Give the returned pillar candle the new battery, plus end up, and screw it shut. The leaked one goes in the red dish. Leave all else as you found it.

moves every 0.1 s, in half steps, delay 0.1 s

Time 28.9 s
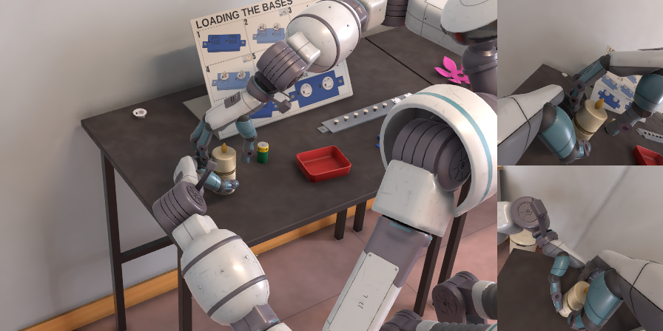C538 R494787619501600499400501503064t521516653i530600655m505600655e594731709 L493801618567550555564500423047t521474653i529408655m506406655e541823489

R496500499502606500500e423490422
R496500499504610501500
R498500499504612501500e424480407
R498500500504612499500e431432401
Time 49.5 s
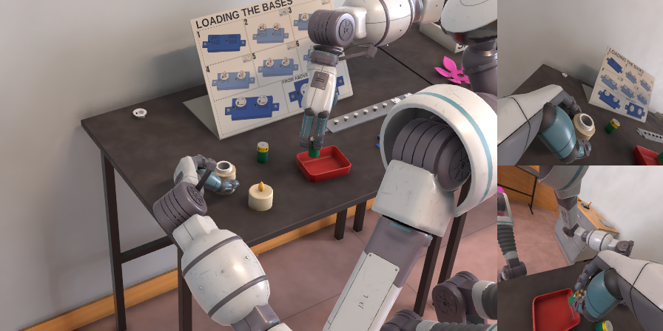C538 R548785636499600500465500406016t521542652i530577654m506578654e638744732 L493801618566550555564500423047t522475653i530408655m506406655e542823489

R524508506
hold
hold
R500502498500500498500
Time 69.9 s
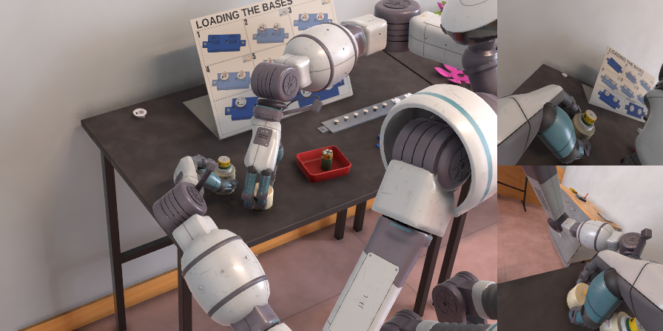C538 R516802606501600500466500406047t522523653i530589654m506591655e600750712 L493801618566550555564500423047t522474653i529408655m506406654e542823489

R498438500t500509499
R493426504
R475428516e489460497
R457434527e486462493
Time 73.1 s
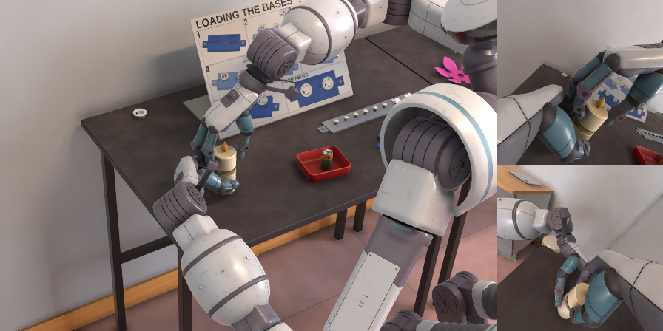C538 R494786619501600500407501464046t521524653i530590654m506592655e597731712 L493801618567550555564500423047t521474653i529408655m506406654e542823489

R500506500502584500500t502508499i499495500e459484465
R500506500502590500500
R500506498502600500500e433488436
R500506498502608500500t500507498i499495499
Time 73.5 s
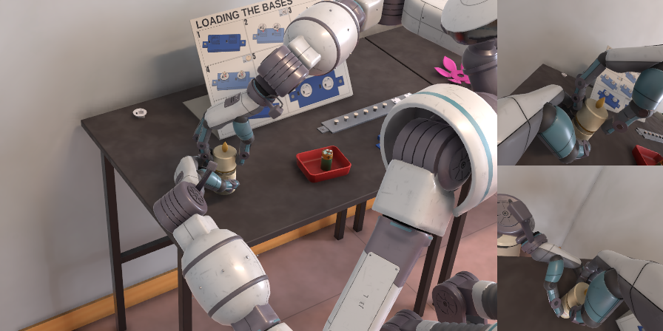C538 R494786619500600499403500524046t522525654i530591655m506592655e590729706 L493801618567550555564500423047t521474653i529408655m506406654e542823489

R500506500504610499500t500506499m500494498e424504414
R500506500504610499500e426472405
R500506500503610497500t499508499i499493499m500493498e433440401
R502504500503600497500t499506499i500496499m501496499e446454412 Lt504472493i500517497m500508499
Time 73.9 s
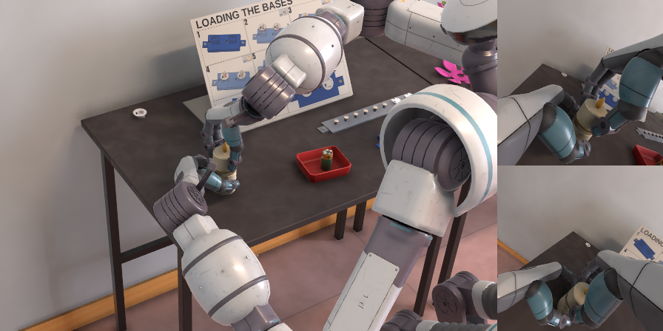C538 R493787619499600499450501587046t523525653i530591654m505591654e575727689 L493801618567550555564500423047t521474653i529408655m506406654e542823489

R501504498503578497500t500501500i500499500m500499500e461480433
R502504500501552498500t500499500i500501500m500501500e474484453
R502504500501528498500m500501500
R501502498502502500500t499499500i500501500m500501500e499488494
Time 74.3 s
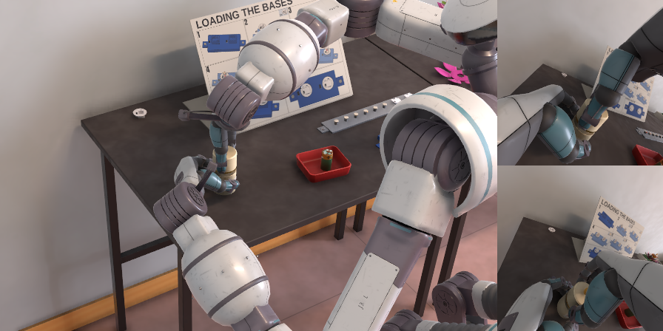C538 R493787619500600500507500600048t524524653i530592654m505592654e567720675 L493801618567550555564500423047t522475653i530408655m506406655e542823489

R501502498500472500500t499499500i500501500m500502500e509478512
R501500498500442498500t499496500i500504500m500505500
R502500500500414498500t499493500i499507500m500507500
R503502497498398500500t499494500i499507500m500505500e553504582
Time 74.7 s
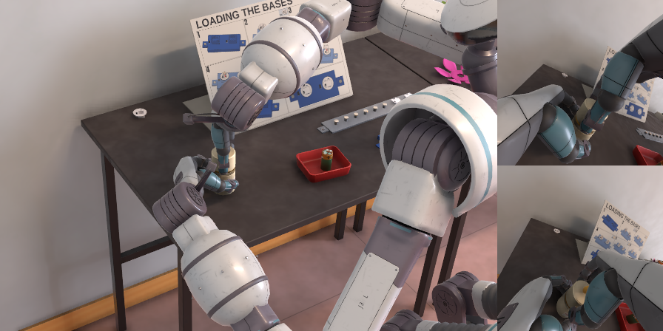C538 R493787619501600501488499599052t523522653i530595654m505595655e568715677 L493801618566550555564500423047t522474653i530408655m506406655e542823489

R504500499498394500500i499504500e563548598
R504500501498394500500t499499500i500500501
R502500501496392501500i500498500
R502498500496394499500
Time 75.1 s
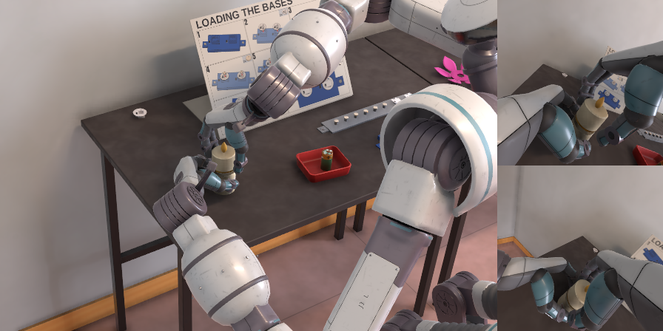C538 R494787618501600502422500562064t522517653i529601655m505600655e580720695 L493801618566550555564500423047t522474653i530408655m506406655e542823489

R502498501496402501500e567518566
R503500503496412501500
R501500504496420499500
R499500502496428499500
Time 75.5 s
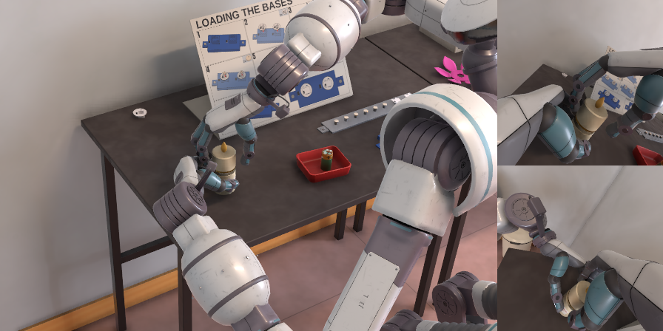C538 R494787618501600502400501493063t522516653i530599654m505600655e594723709 L493801618566550555564500423047t522474653i530408655m506406655e542823489

R499498502496434499500e518520516
R499500502496434499500
R499500504496434499500
R497500505498434499500
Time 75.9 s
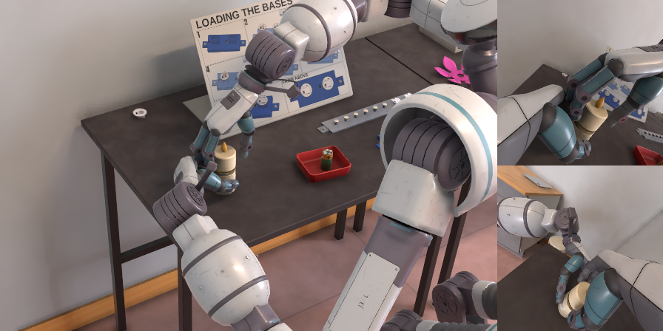C538 R495787619500600502417501444063t522517653i530599654m505600655e598727713 L493801618566550555564500423047t522474653i530408655m506406655e542823489

R497498503498436499500t500502500i500498500m500498500e479578480
R498500500498440499500t500505500i500495500m500495500
R500502500498446499500
R498500500500468498500t500505500i500495500m500495500
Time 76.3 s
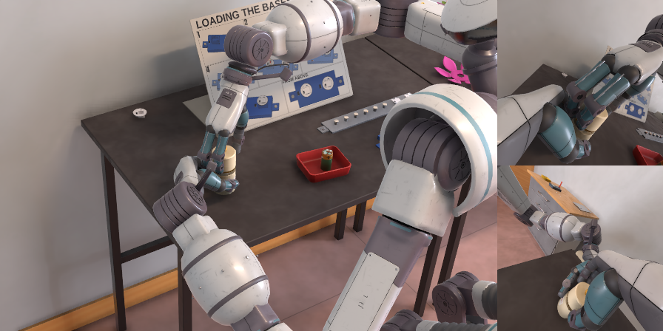C538 R494787619499600500453500412059t522518653i529597654m506598655e595741710 L493801618566550555564500423047t522474653i530408655m506406655e542823489

Rt500504500i500495500m500495500
R500500500t500504500i500495500m500495500
Rt500501500i500499500m500499500
R500500500500504500500t500511498i500495499m500498499
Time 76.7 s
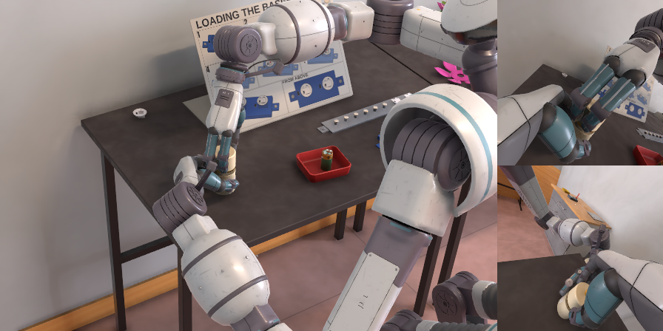C538 R494787619500600500466500406049t522522653i529591655m506592655e592744707 L493801618566550555564500423047t522474653i530408655m506406655e542823489

R500500500500526500500t501521496i500489498m500495498
R500500500500552500500t502524495i500486497m501493498
R501500498500566500500i500485497m501490498e527456526
R501500498500570500500t502520496i500486497
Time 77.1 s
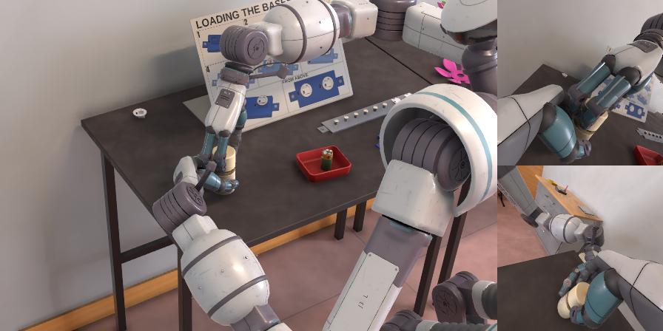C538 R494787619500600500448501415046t521525653i530590654m506592654e595741710 L493801618566550555564500423047t522474653i530408655m506406655e542823489

R501500498500570502500t502518497i500488498m500491498e513470511
R501500498500570502500t502516497i499489498m500492498
R500500498500570502500t502515497i499490498m500493498
R500500498500572502500t502512498i499492499
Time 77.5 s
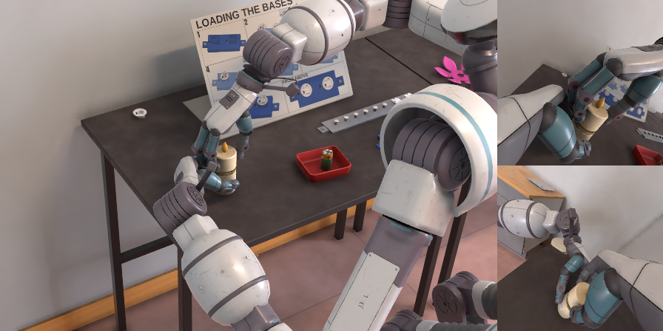C538 R494787619501600500412501452046t521525653i530590654m506592654e598734713 L493801618567550555564500423047t522474653i530408655m506406655e542823489

R500500498502576500500t502511498m500494499
R500502498502582500500i500492499e459482467
R500502498502590500500t501510499
R500500498502600500500e433486436
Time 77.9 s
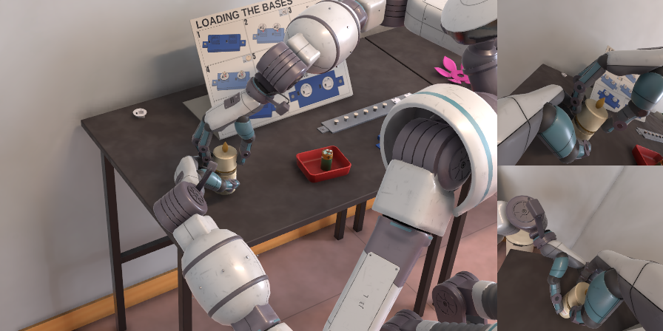C538 R494787619500600499400500507046t522525653i530591655m506592655e593731708 L493801618567550555564500423047t522474653i530408655m506406655e542823489

R500502498504608499500i500492499
R499502496504610499500t501509499e421504410
R499502496504610499500t501508499i499493499m500494499e426474407
R500502498503610497500t500507499i499493499m500495499e433438403
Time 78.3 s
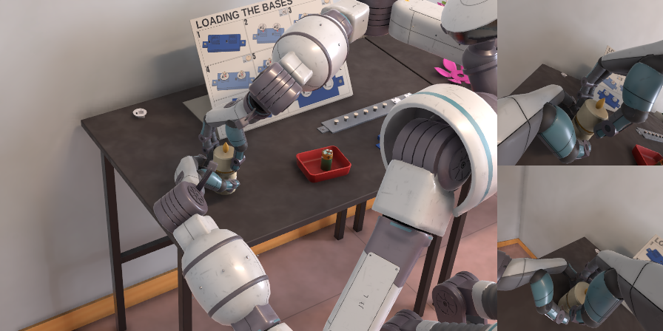C538 R493787619500600499434501575046t522525653i530591655m506592655e578730694 L494801618567550555564500423047t522474653i530408655m506406655e542823489

R501500498503600497500t500504499i500496499m500497499e446454414
R501500498503576497500t499501500i500499500m500499500e461474433
R501500498503552497500t499500500i501500500m500501500e477476454
R501500498501528498500t499499500i500501500e487478472
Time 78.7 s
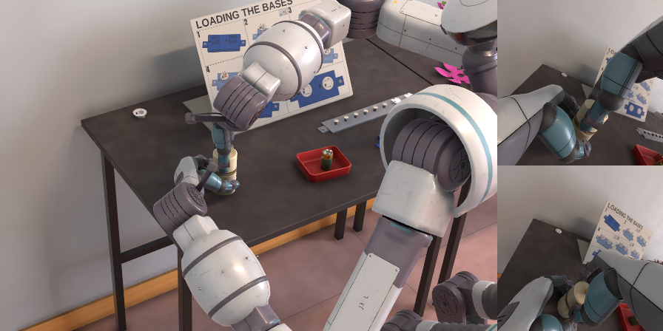C538 R493787619500600500498500600047t523525653i530592655m505593655e567722677 L493801618566550555564500423047t522475653i530408655m506406655e542823489

R503500497501502498500t499499500m500501500
R503500497500472498500t500498500i499500500m500501500
R502500500500442500500t500496500i499503500m500504500e525472537
R502500500500414500500t499492500i499506500m500507500
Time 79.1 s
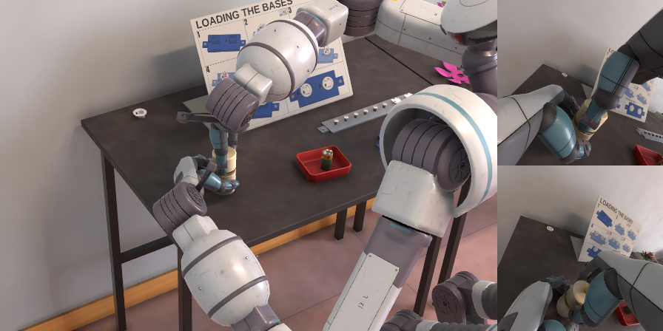C538 R493787618501600500501500600051t523524654i531595655m505594655e567718675 L493801618566550555564500423047t522474653i530408655m506406655e542823489

R503500497498398499500i499506500m500505500e553504582
R504500499498392499500t499496500e563548598
R502502501498394500500i500500499
R502502501496394501500
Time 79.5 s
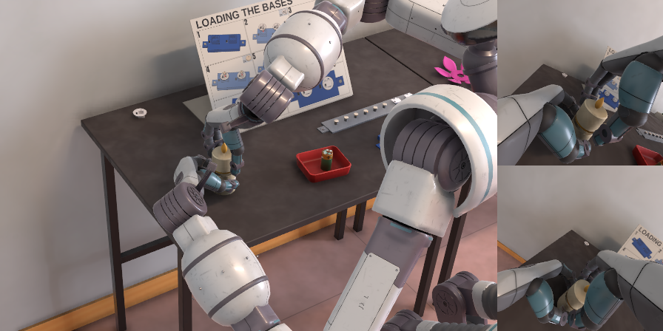C538 R494787618501600501435500576064t522516654i529601655m505600655e577718691 L493801618566550556564500423047t522474653i530408655m506406655e542823489

R502498501496394501500
R503498503496402501500e570518569
R501500504496412499500
R500500502496420499500
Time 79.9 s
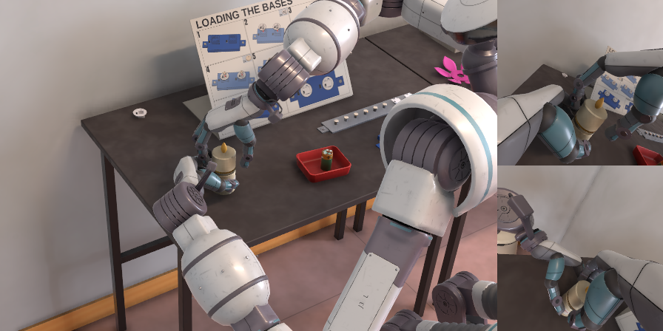C538 R494787619501600502400500509063t522516654i530600654m505600655e591722707 L493801618566550555564500423047t522474653i530408655m506406655e542823489

R499500502496428499500e531520527
R499500502496432499500
R499500502496434499500
R499500502496434499500
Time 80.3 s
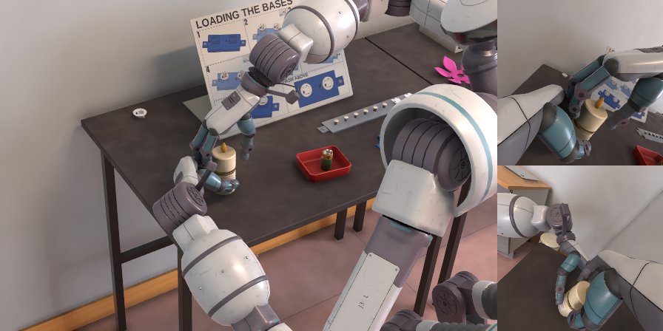C538 R495787619500600502411501455063t522516654i530600654m505600655e598726712 L493801618566550555564500423047t522474653i530408655m506406655e542823489

R497500503498434499500
R496500501498436499500t500502500i500499501m500497500e481578482
R498500500498440499500t500505500i500495501m500494500
R498502500498446499500i500492500
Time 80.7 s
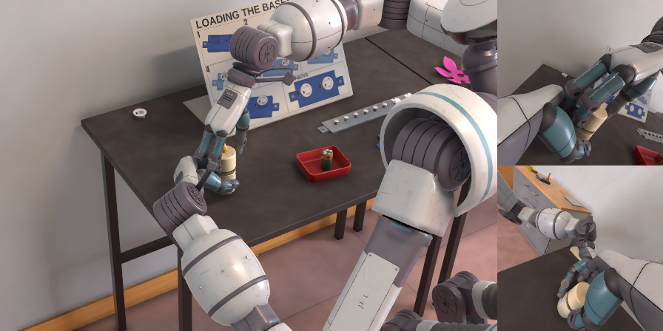C538 R494787619499600501443501418063t522517654i530600654m505599655e596737711 L493801618566550555564500423047t522474653i530408655m506406655e542823489

R498500500500468498500t500505500i500495500m500494500
R500500500t500504500i500494500m500495500
Rt500504500
R500500502500500498500t500504499i500497499m500498499
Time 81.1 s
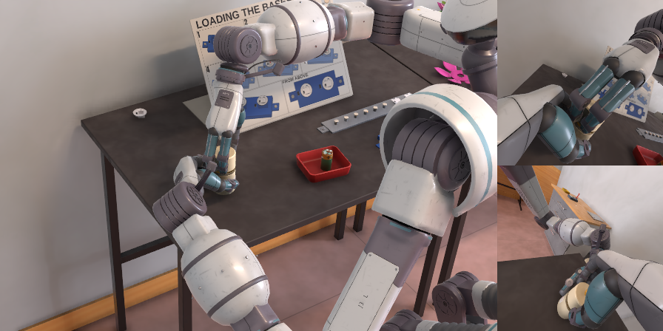C538 R494787619500600500466500406051t522522654i530593655m505592655e593744707 L493801618566550555564500423047t522474653i530408655m506406655e542823489

R500500500t501514497i500492498m501495498
Rt501522495i500487497m501492497
R500500500500504500500t501520496i500489498m501493498
R500500500500528500500i500487498m500491498
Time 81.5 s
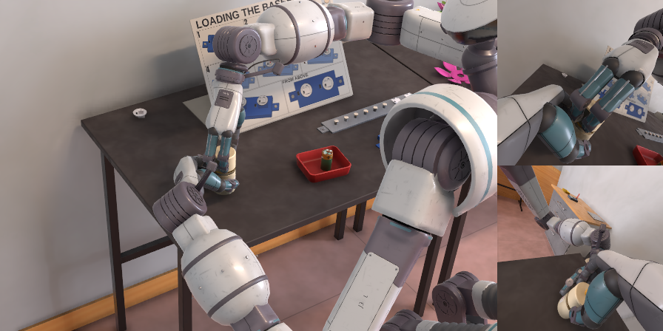C538 R494788619500600500466500406046t522524653i530590654m506591654e592744707 L493801618566550555564500423047t522474653i530408655m506406655e542823489

R500500500502552500500t501518497i499489498
R501500498502566501500t501516497m500492498e527454526
R501500498500570502500t501515497i499491498
R502500500500570502500t501513498i500492499m500494499e516470515
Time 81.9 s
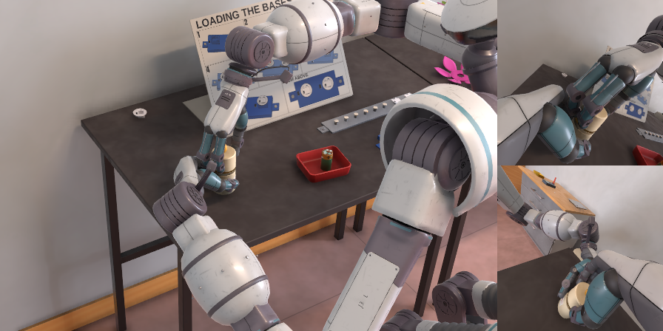C538 R494788619501600501437501422045t522524653i530589654m506591654e596738711 L493801618566550555564500423047t522474653i530408655m506406655e542823489

R500500500500570502500t501512498i500493499
R500500500500570502500t501511499
R500500498500572500500t501509499i500494499
R500502498500578500500m501494499
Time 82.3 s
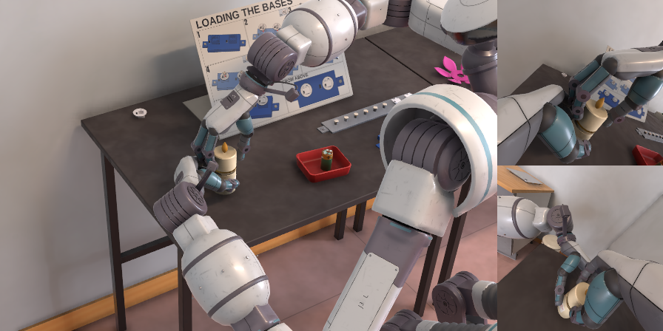C538 R494787619500600500407500464046t522524653i530590655m505591655e598733712 L493801618567550555564500423047t523474653i530408655m506406655e542823489

R500502498502584500500t501508499i500495499m501495499e459482465
R500502498504590499500t501507499
R500502498504598499500e433486436
R500502498502606501500
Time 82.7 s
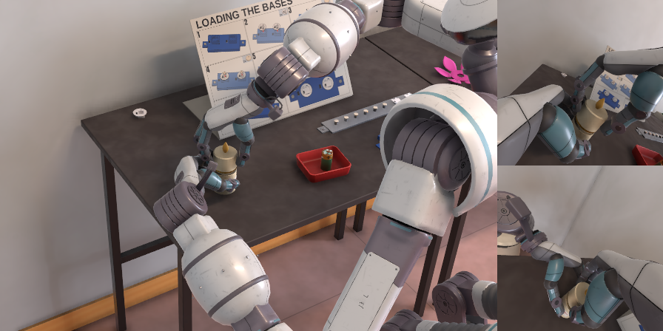C538 R494787619501600499403501524046t522524653i530590655m506592655e590730706 L493801618566550555564500423047t522474653i530408655m506406655e542823489

R500500498504610501500m500494498e421504410
R499502496503610497500t500508499i499493499e423470403
R499502496503610497500t500509499e430440400
R501500498504600499500t499505499i499495499m500496499e446456414
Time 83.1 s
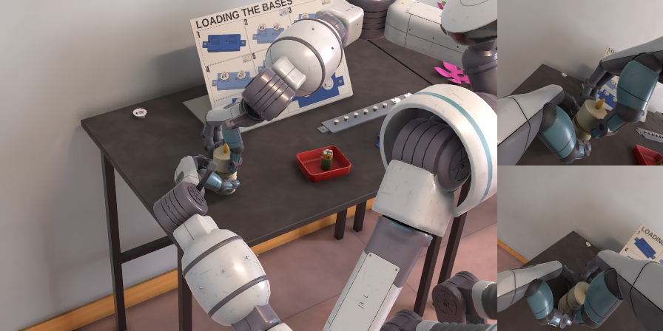C538 R493788619500600498450501587046t523525653i530591655m506592655e575728689 L493801618566550555564500423047t522475653i530408655m506406655e542823489

R503498497504576499500t500501500i500499500m500499500e464472437
R502500500501552498500t500499500i501500500m500501500e477470454
R501500498501528498500t499499500i500501500
R503500497501502498500t499498500m500501500
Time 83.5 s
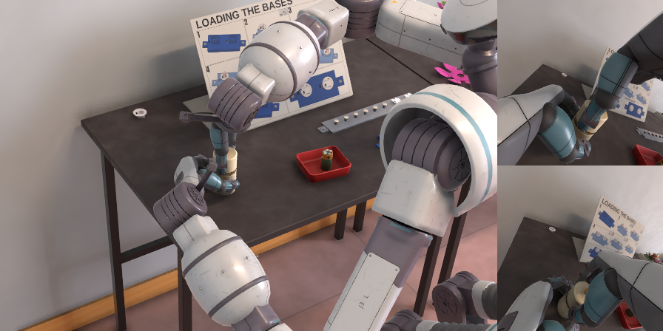C538 R493788619499600500507500600048t524524653i531592655m506593655e567720675 L493801618566550555564500423047t522475653i530408655m506406655e542823489

R503500497501472498500i499501500m500501500e509480512
R502500500500442498500t499496500i500503500m500504500
R502500500498414499500t499493500i500506500m500507500
R504500499498398500500t499494500i499506500m500505500e552502580
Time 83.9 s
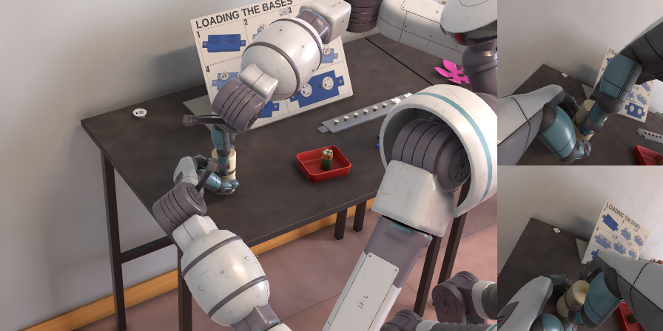C538 R493788619501600501488499599053t523522653i530595655m506595655e568716678 L493801618566550555564500423047t522474653i530408655m506406655e542823489

R504500499498392500500i499504500e562542594
R502500500498392500500t499499500i499500500e571548598
R502502501498392500500i500499500
R502498501496394501500e577516582
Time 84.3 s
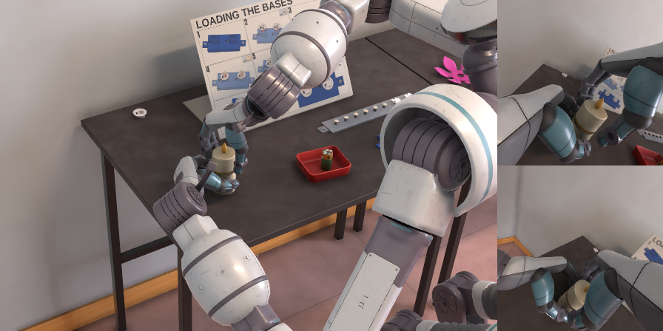C538 R494788618501600501422500562064t522516653i530601655m506600655e581721695 L493801618566550555564500423047t522474653i530408655m506406655e542823489

R502500501496404499500
R500500502496412499500e553518549
R500500502496420501500
R500498502496428501500
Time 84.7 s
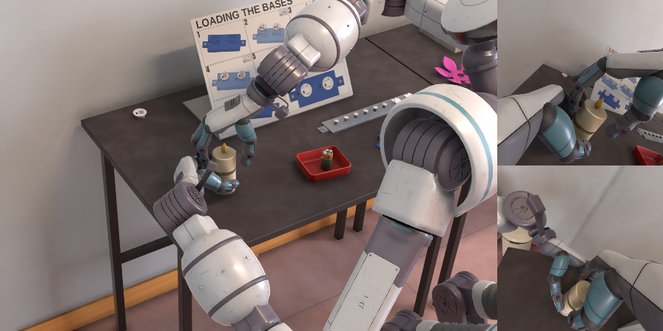C538 R494788619501600502400501494063t522516653i530600655m506599655e594723709 L493801618566550555564500423047t522474653i530408655m506406655e542823489

R500500502496432499500e518520516
R499502502496434499500
R497502503496434499500
R497500503498434499500
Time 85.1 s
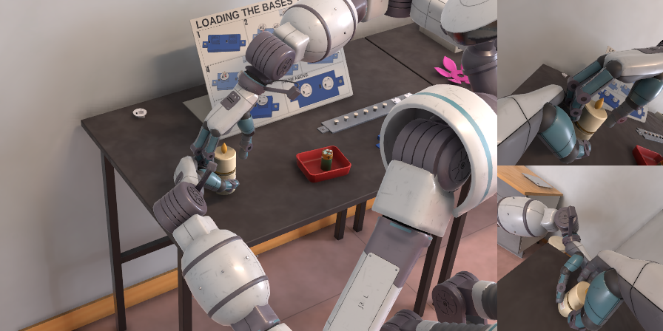C538 R495788619500600502417501444063t521516653i530600655m506599655e598727713 L493801618566550555564500423047t522474653i530408655m506406655e542823489

R498500500498434499500t500502500i500498500m500498500e479580480
R498500500500438498500t500505500i500495500m500494500
R499502502500446498500i500495500
R498498500500468498500t500505500i500494500m500494500
